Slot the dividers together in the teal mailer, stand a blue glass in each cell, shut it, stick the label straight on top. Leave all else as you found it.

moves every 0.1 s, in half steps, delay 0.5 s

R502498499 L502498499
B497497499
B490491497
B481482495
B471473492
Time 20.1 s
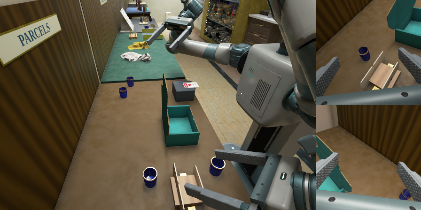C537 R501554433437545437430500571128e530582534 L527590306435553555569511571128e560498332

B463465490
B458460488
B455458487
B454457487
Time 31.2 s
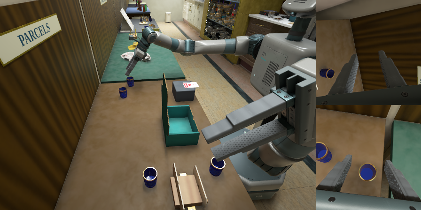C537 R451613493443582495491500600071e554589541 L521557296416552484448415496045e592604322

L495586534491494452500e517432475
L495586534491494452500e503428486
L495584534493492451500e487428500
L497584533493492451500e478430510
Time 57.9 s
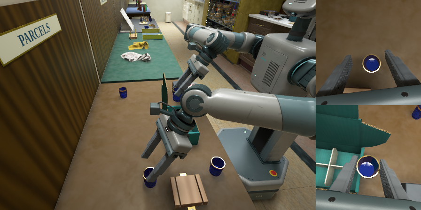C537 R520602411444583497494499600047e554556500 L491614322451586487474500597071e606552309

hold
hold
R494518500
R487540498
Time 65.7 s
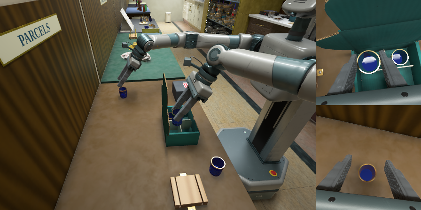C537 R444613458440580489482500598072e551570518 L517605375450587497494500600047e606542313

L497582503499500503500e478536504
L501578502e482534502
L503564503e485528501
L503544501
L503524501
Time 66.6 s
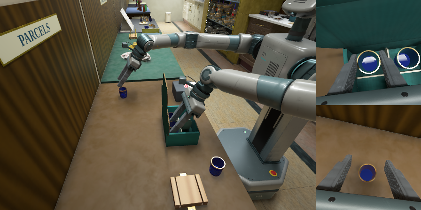C537 R444613458440580489482500598072e551570518 L514624376450586496493500600047e601550314

R506520506 L501498502500500500510
R510544509 L501498502500500500507
R510562511
R505560509 L501492504
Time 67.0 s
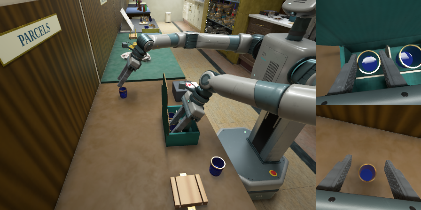C537 R444613458440580489482500598072e551570518 L514627376450586497493500600047e601551313

R506552504 L503472503
R503538501 L505446502
R503522501 L515420501
R503510503 L522410503e521460499
L522430503
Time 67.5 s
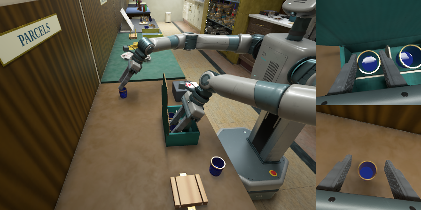C537 R445619458440580489482500598072e551573520 L514627376450587497493500600047e601551313

hold
R503498501 L507486502
R503498501499500498471
R503498501
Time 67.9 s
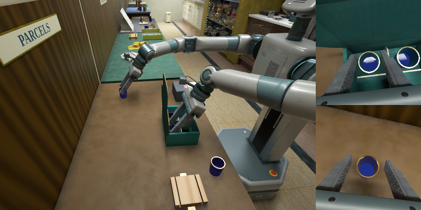C537 R445626459440580489482500598072e551577521 L515621376450586497493500600054e602549313

hold
hold
hold
R503496501501500502494
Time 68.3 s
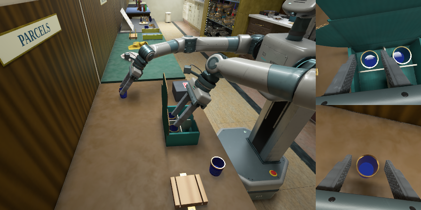C537 R445627459440580489482500598072e551577521 L517612376450586497493500600054e605544313

hold
hold
hold
hold
hold
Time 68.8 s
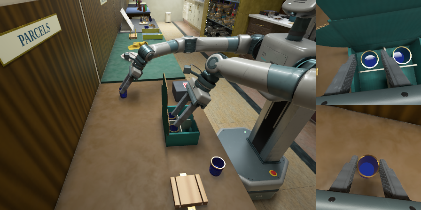C537 R445627459441580489482500598047e551577521 L517612376450586497493500600054e605544313

R501498504
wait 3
R511464500 L528500471499494498518
R522434496 L552500439501488496500
R557422488 L575500412501484496500
R594434477500502500500 L582500403502482495500e587524441
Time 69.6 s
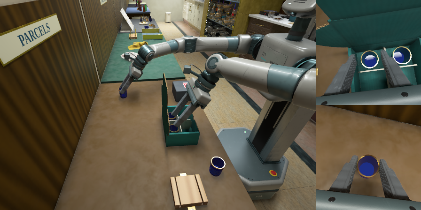C537 R445627459441580489482500598047e551577521 L517612376450586497493500600054e605544313

R620452472 L582502403500482494500
R631462468499504498500e507472542 L580504403500482494500
R635466467499504498500e508468535 L583504404500482494500
R637468466499504498500 L582504403502482493500
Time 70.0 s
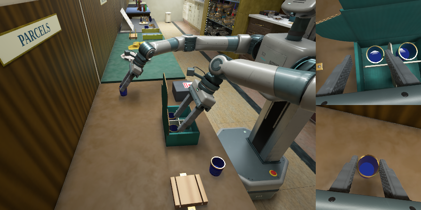C537 R447621458441580489482500598047e551575522 L522612370451587495490500599072e608545310

R638468465499504498500 L584504402502482493500
R637466466499504498500 L578502408500482494500
R637466466499504498500 L556500437
R637466466501504497500 L531500468
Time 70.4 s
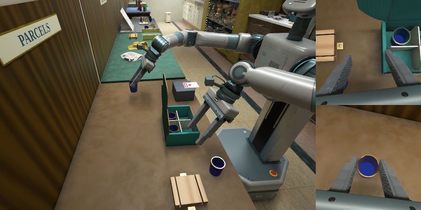C537 R465613454440579490484500599047e552570531 L535613353454589491480500598072e624550300

R635470462501504497500 L511498490499498498500
R633472456
R626474442499504498500
R616478427500504500500e497470414
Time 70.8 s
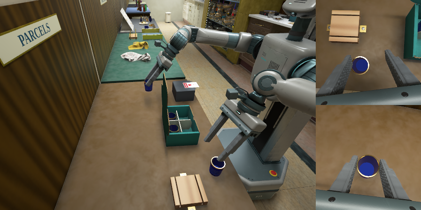C537 R488607447440579491486500599047e553564534 L548614337458590488470499595072e640559293

R595486404500506500500e498472388
R576496386
R550506374500504500500
R531512368500504500500
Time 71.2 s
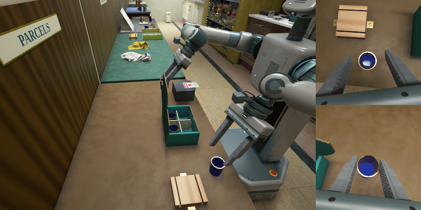C537 R509603441440580492488500599047e553560531 L550614335460590487468500595072e644561291

R519514364
R513514370498504501500
R509510407
R506504451
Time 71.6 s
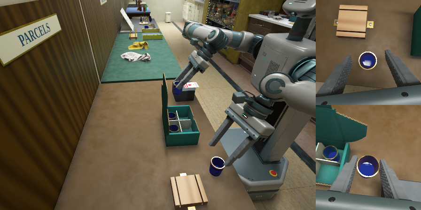C537 R525601425440580494491500600047e553555515 L551614335460590487468500595072e644561291

hold
R500498500
R501498502
hold
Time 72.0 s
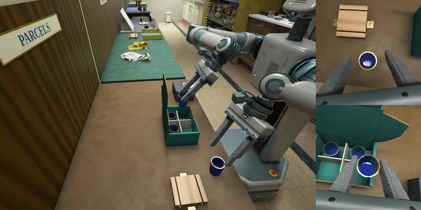C537 R528604403440580496493499600047e556555491 L551614335460591487468500595072e644561292

hold
R500520500
R499544498
R499568498
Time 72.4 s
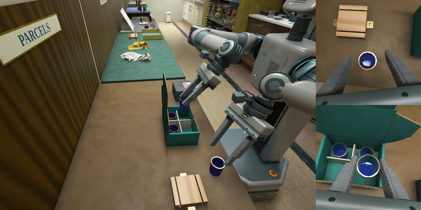C537 R528604399440580496493500600047e557556486 L550614335460590486468500595072e644561292

R500578500
R503580501
R503578501
R503562501
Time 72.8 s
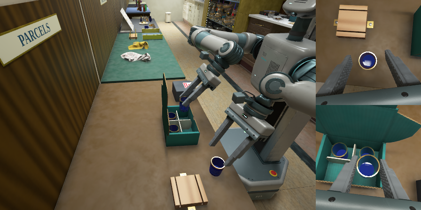C537 R528606398440580496493500600047e557556485 L551614335460590487468500595072e644561292

R503544501
hold
R503508503
hold
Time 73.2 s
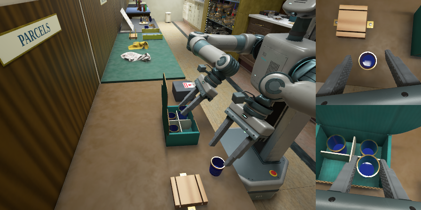C537 R527620398440580496494500600047e556566485 L551614335460590487468500595072e644561292

hold
hold
R501498502500500500510 L499520496
R501498502500500500507 L497544492
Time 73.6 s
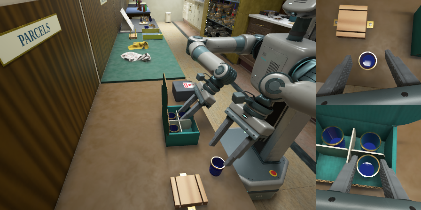C537 R527626398440580496493500600047e555569485 L551614335460590487468500595072e644561292

L499560492
R503494501 L501562496
R503474501 L502550499e498506501
R505450502 L501538502e496504501
R514426503 L503522501
R523418505 L503510501500500500500
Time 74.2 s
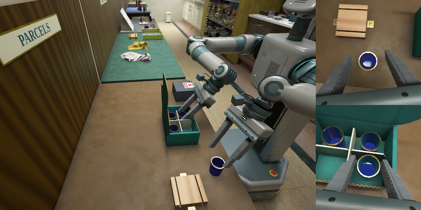C537 R528626398440580496493500600054e555570485 L550617334460590486468500595072e644562291

R522436503
hold
hold
L501498502500500500471
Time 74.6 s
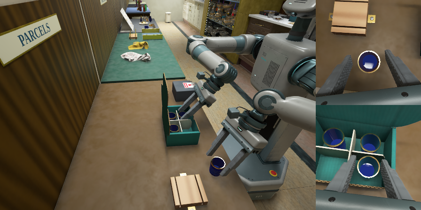C537 R528623398440580496493500600054e555568485 L550626333460591486468500595072e645564291

hold
hold
hold
hold
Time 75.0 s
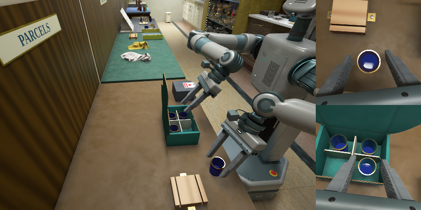C537 R531613398440580496493500600054e556561485 L550628333460591487468500595072e645565291

L501496504500500500495
hold
hold
hold
hold
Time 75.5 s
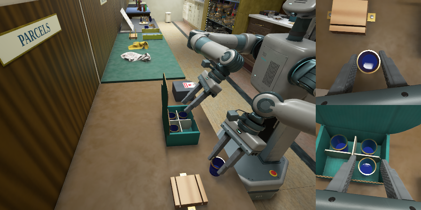C537 R531612398440580496493500600054e556561485 L550628333460591487468500595047e645565291

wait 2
R496488525502484499481 L499466504
R492478548502470499500 L498436511498502501500
R488470566501458497500 L486412533498506501500
R489470570501454497500 L476408557498510501500
R489470570503452497500 L464412579500514500500e434434530
R490472567503452497500 L458420590500516500500e426428537
R490470567503454497500 L455430599500518500500e420428544
R492472567502454495500 L451442607500518500500e416434549
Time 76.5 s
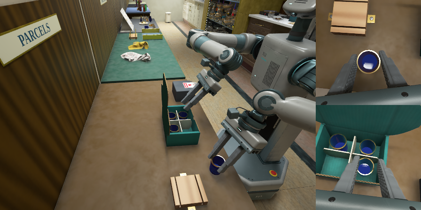C537 R530611401440580492487499599035e555560490 L550624333460591487469500595047e644563291

R492472567502454495500 L449462612500518500500e411444553
R493472568501454497500 L446482615500518500500e408456557
R493470568501454497500 L446502615500518500500e407464561
R493470568501452497500 L450512609501518502500e413474561
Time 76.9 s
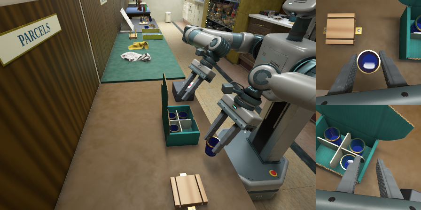C537 R527606413446581476457498590035e552559516 L543609346459591490476500597047e632551297

R493470568503452497500 L465512581
R493470570503452497500 L482506545
R493470570501454497500
R493470570501454497500
